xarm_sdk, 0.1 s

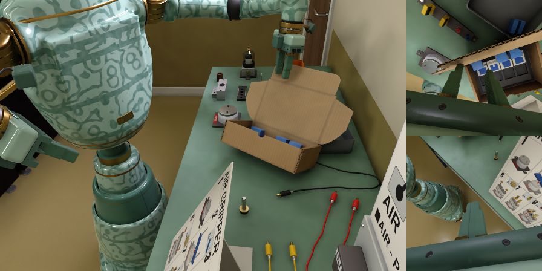R 452 -286 334, 0 62 -79, 100 1 0, 0. L 459 402 221, -2 -18 -98, 85 -53 8, 37. Base. Camera 906 -416 642, -58 57 -58, 74 67 -7
right.set_servo_cartesian([451.8, -285.8, 333.6, 180.0, -38.3, 90.3])
right.set_gripper_position(0)
left.set_servo_cartesian([458.8, 402.0, 220.7, 175.2, 9.4, 57.3])
left.set_gripper_position(284)
base.move(0.0, 0.0, 0.0)

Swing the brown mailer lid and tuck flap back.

right.set_servo_cartesian([451.8, -285.8, 333.5, 180.0, -38.2, 90.3])
left.set_servo_cartesian([443.0, 402.4, 222.1, 177.4, 12.2, 66.7])
left.set_gripper_position(307)
